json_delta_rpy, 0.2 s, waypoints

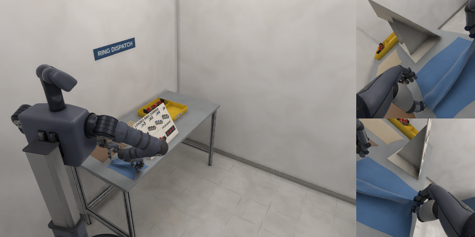R 394 -200 54, 2 -1 -100, 93 -37 2, 0, tips 14 48 120, 20 58 125, 4 56 124, -12 54 122, -28 56 109. L 483 2 54, 1 -1 -100, -89 46 -2, 62, tips 15 -9 124, 21 -85 125, 4 -85 126, -12 -85 121, -27 -88 109. Base. Camera -835 -792 1246, 84 20 -51, 23 -97 0

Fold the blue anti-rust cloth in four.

{"right": {"thumb": {"thumb_x": 4.8, "thumb_y": 21.7, "thumb_z": -12.1}, "index": {"index_x": -0.6, "index_y": -17.5, "index_z": -7.3}, "middle": {"middle_x": 0.8, "middle_y": -5.4, "middle_z": -2.3}, "ring": {"ring_x": 0.0, "ring_y": 0.7, "ring_z": 0.0}, "little": {"little_x": 0.1, "little_y": 0.0, "little_z": 0.0}}, "left": {"position": {"x": -4.0, "y": 0.0, "z": -1.1}, "grip": 0.57, "thumb": {"thumb_x": 0.0, "thumb_y": -5.0, "thumb_z": 0.0}, "index": {"index_x": 0.0, "index_y": 6.0, "index_z": 0.0}, "middle": {"middle_x": 0.0, "middle_y": 5.0, "middle_z": 0.0}, "ring": {"ring_x": 0.0, "ring_y": 5.0, "ring_z": 0.0}, "little": {"little_x": 0.0, "little_y": 5.0, "little_z": 0.0}}}
